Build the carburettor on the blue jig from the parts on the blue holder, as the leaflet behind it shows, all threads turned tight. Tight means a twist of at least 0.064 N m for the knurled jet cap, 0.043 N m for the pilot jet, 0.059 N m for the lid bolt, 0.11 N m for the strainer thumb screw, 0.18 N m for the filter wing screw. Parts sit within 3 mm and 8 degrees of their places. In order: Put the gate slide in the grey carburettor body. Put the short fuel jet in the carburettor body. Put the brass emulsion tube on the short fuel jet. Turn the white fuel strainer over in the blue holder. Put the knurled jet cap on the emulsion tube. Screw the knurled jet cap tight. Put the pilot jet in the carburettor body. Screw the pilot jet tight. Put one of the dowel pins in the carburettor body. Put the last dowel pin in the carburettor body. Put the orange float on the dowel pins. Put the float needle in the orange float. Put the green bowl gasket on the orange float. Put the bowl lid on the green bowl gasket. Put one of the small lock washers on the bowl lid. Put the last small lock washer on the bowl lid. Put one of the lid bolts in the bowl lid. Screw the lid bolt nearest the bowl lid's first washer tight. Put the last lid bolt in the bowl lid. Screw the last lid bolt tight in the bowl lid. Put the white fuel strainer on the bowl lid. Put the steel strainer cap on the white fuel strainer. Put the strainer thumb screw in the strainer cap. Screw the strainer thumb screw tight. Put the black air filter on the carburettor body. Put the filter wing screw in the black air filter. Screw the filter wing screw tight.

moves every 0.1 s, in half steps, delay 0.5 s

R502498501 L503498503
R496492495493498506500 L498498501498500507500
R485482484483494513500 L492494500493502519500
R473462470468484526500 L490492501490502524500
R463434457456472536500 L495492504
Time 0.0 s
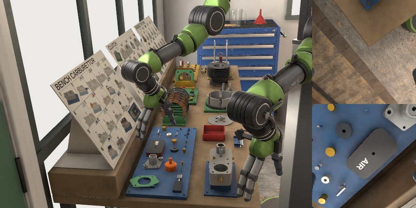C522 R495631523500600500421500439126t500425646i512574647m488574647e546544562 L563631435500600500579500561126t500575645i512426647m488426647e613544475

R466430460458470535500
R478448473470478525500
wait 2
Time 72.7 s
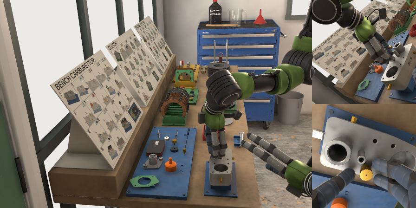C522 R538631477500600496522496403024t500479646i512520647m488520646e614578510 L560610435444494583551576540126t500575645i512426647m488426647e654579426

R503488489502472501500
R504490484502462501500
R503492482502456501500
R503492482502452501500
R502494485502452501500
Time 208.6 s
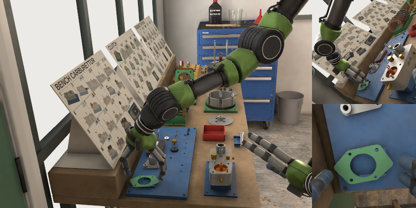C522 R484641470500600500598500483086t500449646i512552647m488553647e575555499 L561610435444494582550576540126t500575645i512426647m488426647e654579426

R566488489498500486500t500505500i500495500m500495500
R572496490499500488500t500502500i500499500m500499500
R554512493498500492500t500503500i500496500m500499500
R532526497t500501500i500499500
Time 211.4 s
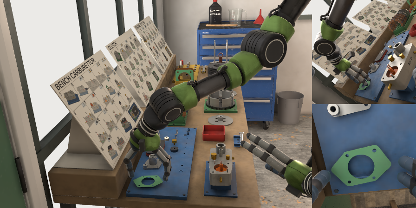C522 R487642469503600500598498483089t500446646i512553647m488552647e578558499 L560610435444494582551576540126t500575645i512426647m488426647e654579426

R498520501
R501524502
R501522502500498500500
R502516501
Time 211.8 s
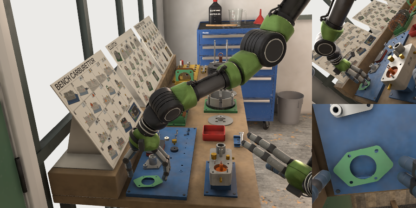C522 R487642469502600500598498483089t500446646i512553647m488552647e578558499 L560610435444494583551576540126t500575645i512426647m488426647e654579426

hold
R502504501
hold
hold
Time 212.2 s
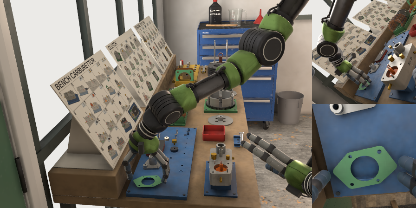C522 R486645469501600500599499483089t500446646i512553647m488552647e576556499 L560610435444494583551576540126t500575645i512426647m488426647e654579426

hold
Rt500504500i500496500m500497500
Ri500495500m500496500
Rt500504500m500496500
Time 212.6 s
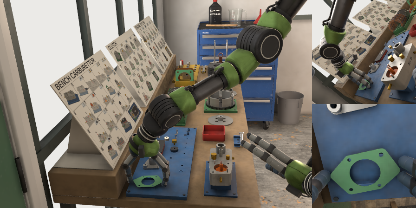C522 R486647469502600500599498484089t500446646i512553647m488552647e575555498 L560610435444494583551576540126t500575645i512426647m488426647e654579426

Rt500499500i500499500m500495500
Rt500501500i500499500m500499500
Rt500504500i500497500m500499500
hold
R502492501
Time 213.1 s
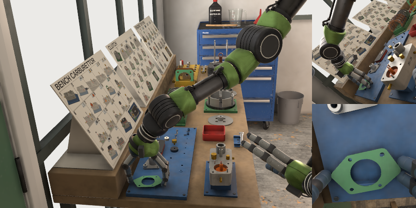C522 R486647469501600500599499484086t500448646i512551647m488551647e574554498 L560610435444494583551576540126t500575645i512426647m488426647e654579426

R504486501m500498500
R504478501i500497500
R506474500
R507478502
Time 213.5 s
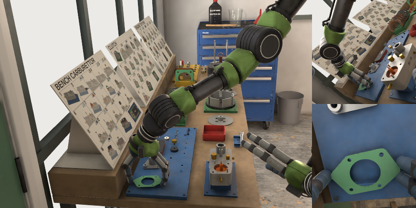C522 R486647469502600500599498484085t500448646i512550647m488549647e574554498 L560610435444494583551576540126t500575645i512426647m488426647e654579426

hold
hold
R502498501
hold
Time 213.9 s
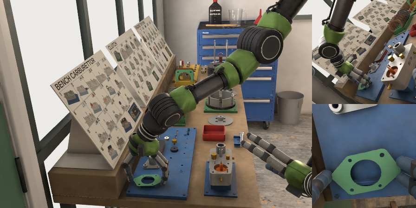C522 R486646469501600500599499484084t500449645i512550646m488550647e576556498 L560610435444494583551576540126t500575645i512426647m488426647e654579426

hold
R518486499
R539472497
R571458494
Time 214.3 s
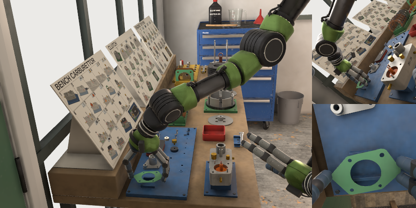C522 R486643469502600500599498484084t500449645i512550646m488550647e578558499 L560610435444494583551576540126t500575645i512426647m488426647e654579426

R593448492
R609444489500502500500
R618442489
R619444488
R621448488
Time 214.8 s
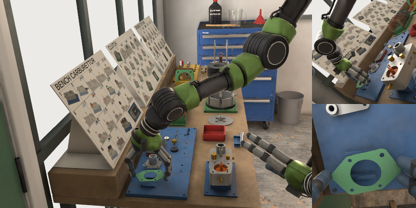C522 R489641469501600500599499484084t500449645i512550646m488550647e580560500 L560610435444494583551576540126t500575645i512426647m488426647e654579426

R621452488
R624458489499502498500
R626468489
R623480487
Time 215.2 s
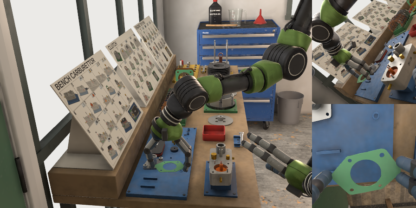C522 R505633467501600500599499483084t500449645i512550646m488550647e596571504 L560610435444494583551576540126t500575645i512426647m488426647e654579426

R601500490
R571516494
R541520497
hold
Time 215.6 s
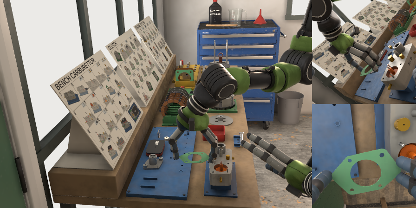C522 R524626465501600500598499483084t500449645i512550646m488550647e611577509 L560610435444494583551576540126t500575645i512426647m488426647e654579426

hold
hold
hold
hold
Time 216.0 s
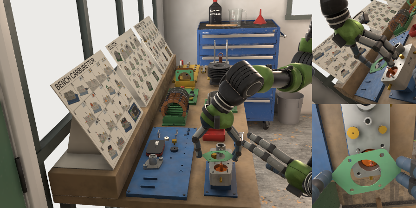C522 R539626464501600499598499482084t500449645i512550646m488550647e622580514 L560610435444494583551576540126t500575645i512426647m488426647e654579426

R502512501
R503524503501502502500
R503528503
R502524501
R502518501
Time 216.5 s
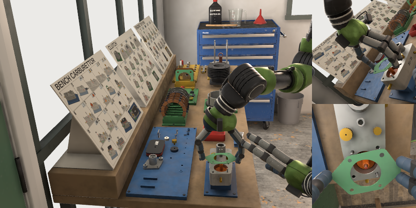C522 R540627463502600499598498482084t500449645i512550646m488550647e623580515 L560610435444494583551576540126t500575645i512426647m488426647e654579425

R502516499
R502518501
R502518501
R502514501
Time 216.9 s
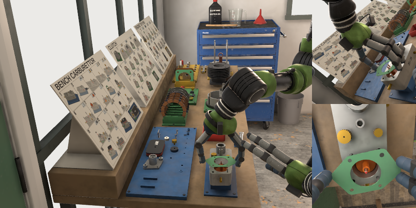C522 R540630464501600500598499482084t500449645i512550646m488550647e624580515 L560610435444494583551576540126t500575645i512426647m488426647e654579425

hold
hold
hold
hold
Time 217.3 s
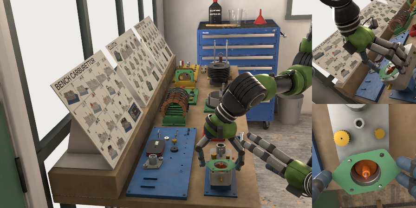C522 R540633464501600500598499481084t500449645i512550646m488550647e624580515 L560610435444494583551576540126t500575645i512426647m488426647e654579426

Rt500502500i500498500m500499500
Rt500501500i500500501m500500501
Rt500498500i500502500m500502500
Rt500497500i500503500m500503500
Rt500496500i500503500m500503500
Ri500503500
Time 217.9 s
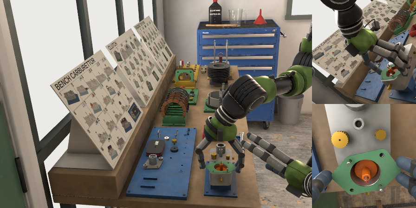C522 R540635464501600500598499481084t500449645i512550646m488550647e624580516 L560610435444494583551576540126t500575645i512426647m488426647e654579426

Rm500502500
hold
R500494500
R500488500
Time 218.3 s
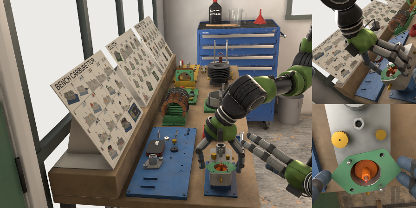C522 R540635464501600500598499481087t500447645i512551647m488551647e624580516 L560610435444494583551576540126t500575645i512426647m488426647e654579426

R501478502
R497468505
R489460512
R473456520500504500500
R454460530500508500500
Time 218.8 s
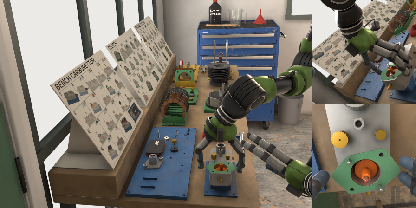C522 R540634464501600500598499481092t500445645i512554647m488554647e624580516 L560610435444494583551576540126t500575645i512426647m488426647e654579426

R443468539500512500500
R436480544500514500500
R432490547500516500500
R432496547501518502500t500509500i500492500m500492500
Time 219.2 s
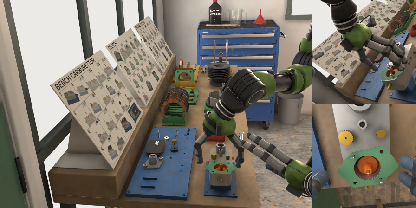C522 R539630464501600500598499481092t500445645i512554647m488554647e624580515 L560610435444494583551576540126t500575645i512426647m488426647e654579426

R432502547501520502500t500512500i500488500m500489500
R432506547501520502500t500512500i500488500m500489500
R432510547501520502500t500512500i500488500m500489500
R432512547501520502500t500512500i500488500m500488500
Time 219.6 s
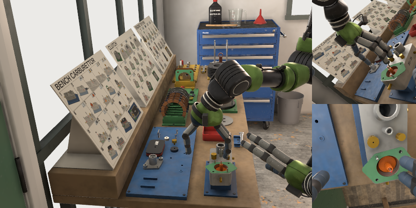C522 R530625470501600499597499475092t500445645i512554647m488554647e619579514 L560610435444494583551576540126t500575645i512426647m488426647e654579425

R432514547501520502500t500512500i500488500m500488500
R432516547501518502500t500511500i500489500m500488500
R434518546501518502500t500503499i500497499m500497499
R434520546501518502500t500502500i500497500m500497500
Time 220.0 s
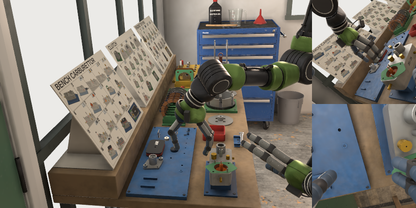C522 R519626477501600499594499466070t500456645i512543647m488544647e612578512 L560610435444494583551576540126t500575645i512426647m488426647e654579426

R434520544501516502500t500502500i500498500m500498500
R434522546501514502500t500504500i500497500m500497500
R436524546501512502500t500501500i500499500m500499500
R443526539t500503499i500497499m500497499
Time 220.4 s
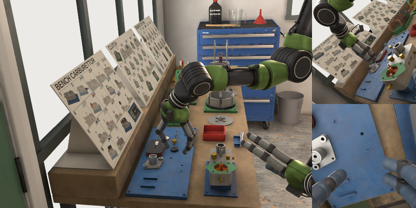C522 R508628484500600499590499456044t500469646i512530647m488531647e604575511 L560610435444494582551576540126t500575645i512426647m488426647e654579426

R455524532500506500500t500500501i500499500m500499500
R471518521
Rt500499500
hold
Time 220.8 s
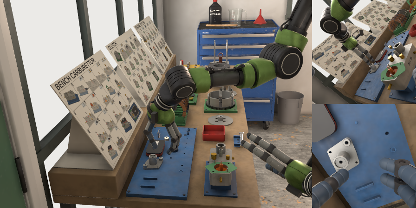C522 R498632491500600500586500448039t500472645i512528647m488528647e596572510 L560610435444494582551576540126t500575645i512426647m488426647e654579426

R501500502
hold
hold
R500510500
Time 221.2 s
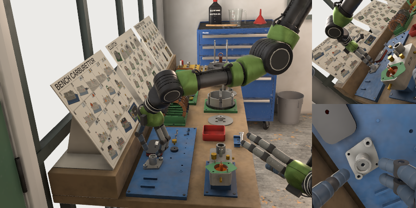C522 R490636496500600500584500446038t500472646i512527646m488527647e588567510 L560610435444494583551576540126t500575645i512426647m488426647e654579426

R500520500
R502530499
R502530499
R502526499
R502518499
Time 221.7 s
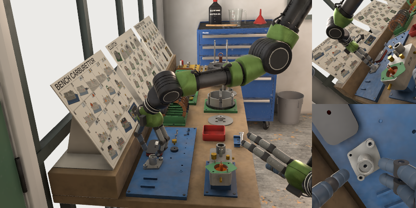C522 R490636496500600500584500446038t500472645i512527646m488527647e587567511 L560610435444494583551576540126t500575645i512426647m488426647e654579426

R502512501
R502504501
hold
Rt500503500i500496500m500496500
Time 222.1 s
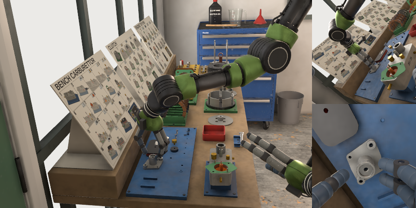C522 R490640496500600500584500446038t500472645i512527646m488527647e586566510 L560610435444494583551576540126t500575645i512426647m488426647e654579426

Rt500504500i500495500m500495500
Rm500495500
Rt500504500i500495500m500495500
Rt500504500i500495500m500495500
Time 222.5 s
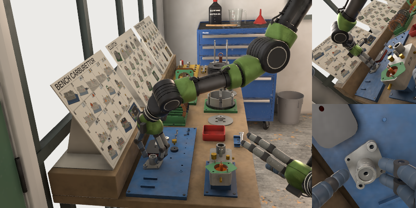C522 R490642496500600500584500446038t500472645i512527646m488527647e585566510 L560610435444494583551576540126t500575645i512426647m488426647e654579426

Rm500495500
Rt500504501i500495500m500495500
Rt500504501i500495500m500495500
Rt500504500m500499500
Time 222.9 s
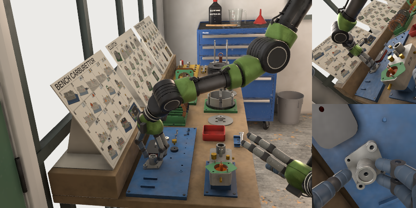C522 R490642496500600500584500446030t500476645i512523646m488523647e586566510 L560610435444494583551576540126t500575645i512426647m488426647e654579426

Rt500502499i500499499m500498499
Rt500506497i500496498m500495498
Rt500510496i500493497m500491497
Rt500511496i500492497m500491497
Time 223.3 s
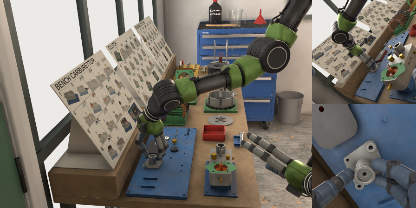C522 R490642496500600500584500446021t500480645i512518647m488518647e586566510 L560610435444494583551576540126t500575645i512426647m488426647e654579426

R502492499m500491497
R502486499t500509497
R502476499
R502470501
R502474501
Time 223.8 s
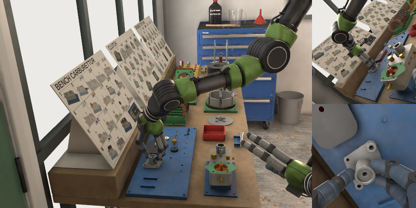C522 R490642496500600500584500446019t500481645i512517646m488517647e586566510 L560610435444494583551576540126t500575645i512426647m488426647e654579426

hold
hold
hold
hold
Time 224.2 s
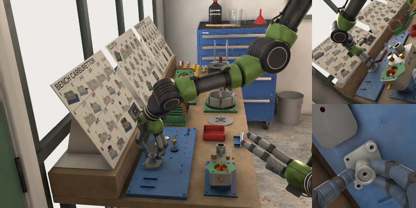C522 R490641496500600500584500446018t500482645i512516646m488517647e586566510 L560610435444494583551576540126t500575645i512426647m488426647e654579426

hold
hold
R500496500
hold
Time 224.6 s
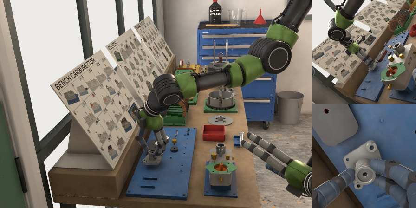C522 R490638496500600500584500446018t500482645i512516646m488517647e587567510 L560610435444494583551576540126t500575645i512426647m488426647e654579426

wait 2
R517482493
R532468482
R560454464
R581450449
R599450438501500498500
R608454433
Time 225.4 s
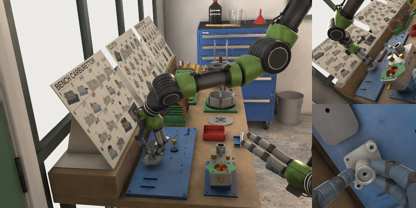C522 R490638496500600500584500446018t500482645i512516646m488517647e586567510 L560610435444494583551576540126t500575645i512426647m488426647e654579426

R611458430
R613462430499500496500
R613464430
R613466430499500496500
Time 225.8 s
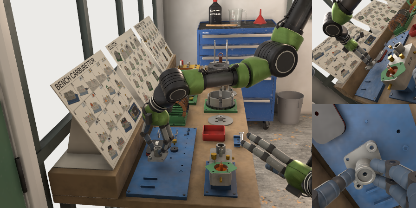C522 R496632491499600500584500446018t500482645i512516646m488517647e593570510 L560610435444494583551576540126t500575645i512426647m488426647e654579426

R615470429501502496500
R611474430
R597484441
R574492454
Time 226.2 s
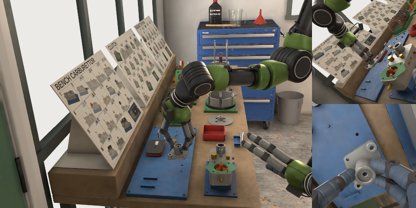C522 R513626481500600500584500446018t500482645i512516646m488517647e605575510 L560610435444494583551576540126t500575645i512426647m488426647e654579426

R548498472499500498500
hold
hold
hold
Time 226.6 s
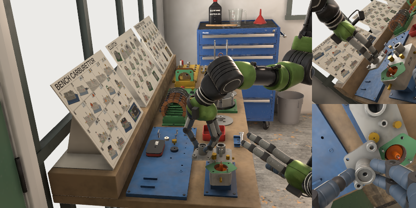C522 R531621470502600500584499445018t500482645i512516646m488517647e614578510 L560610435444494583551576540126t500575645i512426647m488426647e654579426

hold
hold
hold
R502512501500494500500
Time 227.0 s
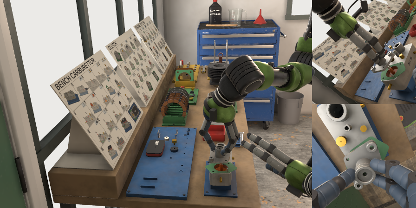C522 R540620464502600501583498445018t500482645i512516646m488517647e618578510 L560610435444494583551576540126t500575645i512426647m488426647e654579425

R502522499500488500500
R504528501500488500500
R502524501
R502518501
R502516501
R502516501
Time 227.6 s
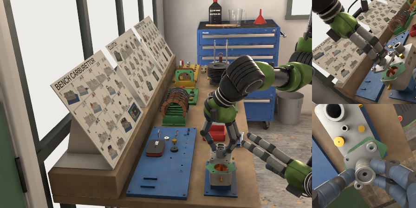C522 R540620464503600500584498445018t500482645i512516646m488517647e618578510 L560610435444494583551576540126t500575645i512426647m488426647e654579426

R502518501
hold
hold
hold
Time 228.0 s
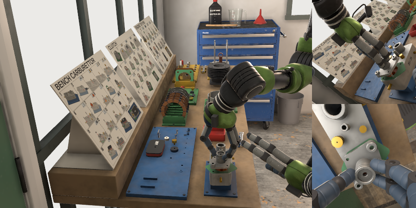C522 R540624464503600500586498450018t500482645i512516646m488517647e619579511 L560610435444494583551576540126t500575645i512426647m488426647e654579425

R502500501
hold
hold
hold
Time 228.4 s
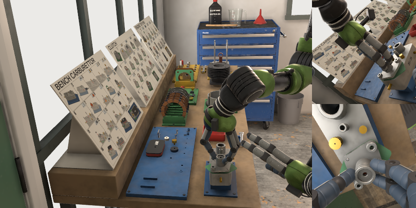C522 R540627464503600500586498450018t500482645i512516646m488517647e619579511 L560610435444494583551576540126t500575645i512426647m488426647e654579425

hold
Rt500506498i500495498m500493497
Rt500502500i500498500m500498500
Rt500499500i500501500m500501500
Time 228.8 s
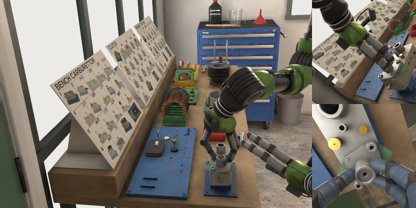C522 R540628464503600500586498450018t500482645i512516646m488517647e619579511 L560610435444494583551576540126t500575645i512426647m488426647e654579426

Rt500498500i500502500m500503500
Rt500493500i500508500m500508500
hold
hold
Rt500498500i500503500
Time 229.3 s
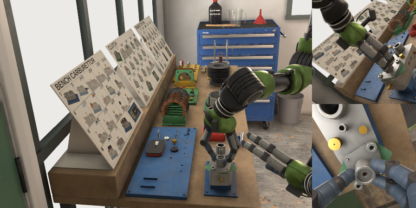C522 R540628464503600500586498450019t500481645i512517646m488517646e619579511 L560610435444494583551576540126t500575645i512426647m488426647e654579426

R502496501
R502492501
R503482503
R510466512
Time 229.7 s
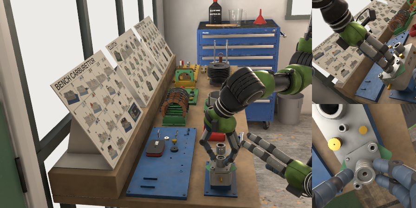C522 R540628464503600500587498450029t500476645i512522646m488523647e619579511 L560610435444494583551576540126t500575645i512426647m488426647e654579425

R516452527
R516446562497504505500
R511452597496508509500t500504500i500496500m500495500
R501470625496512516500m500496500
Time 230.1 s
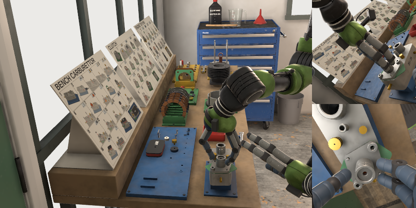C522 R540627464503600500586498450033t500475645i512525646m488525647e619579511 L560610435444494583551576540126t500575645i512426647m488426647e654579426

R492488638495514520500i500498499m500497499
R482504640496516522500t500502500i500497500m500496500
R477516642497518524500t500504500i500496500m500495500
R474524639497520524500i500497501
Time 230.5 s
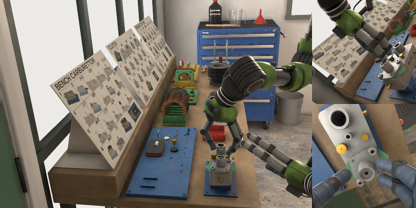C522 R542620469501600500586499449033t500475645i512525646m488525647e621579513 L560610435444494583551576540126t500575645i512426647m488426647e654579426

R471530637495520526500t500504500i500496500m500495500
R470534636495520526500t500501500i500499500m500499500
R470538636495520526500t500503499i500497499m500497499
R468542634497518526500t500501500i500497500m500499500
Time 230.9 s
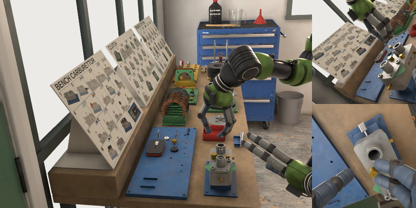C522 R540618489492600497582505443025t500479645i512521646m488520646e631581522 L560610435444494583551576540126t500575645i512426647m488426647e654579426

R467544632497518524500t500503499m500497499
R465546631497516524500t500506498i500496499m500495498
R464548629496516522500t500498501i500501501m500501501
R464552629497514520500t500501500i500498499m500499500
